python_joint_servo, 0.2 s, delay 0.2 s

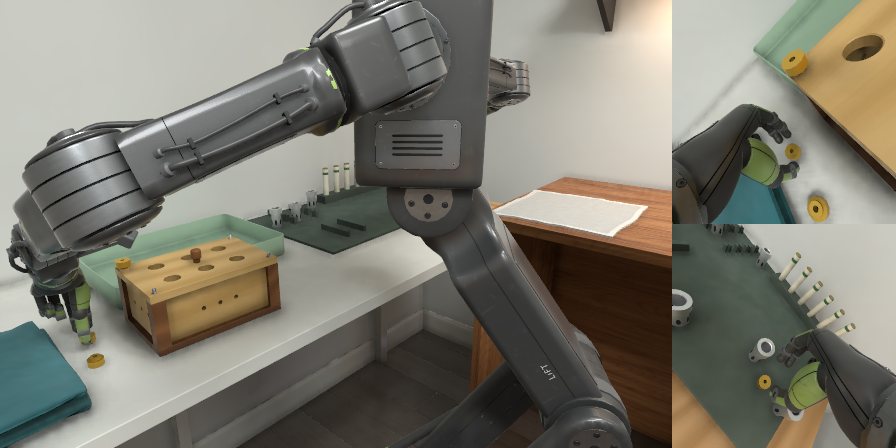R joints 105 132 -118 64 126 -53 -72, 50 -734 840, 0 0 -100, 98 -20 0, 35, tips 15 22 124, 24 72 125, 6 72 125, -10 40 66, -21 40 59. L joints 67 41 -93 76 87 -32 -13, 553 164 786, -2 -3 -100, -70 71 -1, 36, tips 15 -21 124, 24 -72 125, 6 -72 125, -10 -40 66, -21 -39 60. Torso joints 436. Base. Camera -26 768 1192, 22 -92 -31, -97 -22 -3
right.servo_j([1.826, 2.304, -2.061, 1.110, 2.198, -0.926, -1.263])
right.gripper.move(0.035)
right.move_thumb(0.015, 0.022, 0.124)
right.move_index(0.024, 0.072, 0.125)
right.move_middle(0.006, 0.072, 0.125)
right.move_ring(-0.010, 0.040, 0.066)
right.move_little(-0.021, 0.040, 0.059)
left.servo_j([1.165, 0.709, -1.629, 1.333, 1.525, -0.550, -0.234])
left.gripper.move(0.036)
left.move_thumb(0.015, -0.021, 0.124)
left.move_index(0.024, -0.072, 0.125)
left.move_middle(0.006, -0.072, 0.125)
left.move_ring(-0.010, -0.040, 0.066)
left.move_little(-0.021, -0.039, 0.060)
torso.move(0.436)
base.move(0.000, 0.000, 0.000)

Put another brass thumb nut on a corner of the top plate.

left.servo_j([1.138, 0.696, -1.627, 1.306, 1.523, -0.527, -0.244])
left.move_index(0.024, -0.073, 0.125)
left.move_middle(0.007, -0.073, 0.125)
left.move_ring(-0.010, -0.040, 0.065)
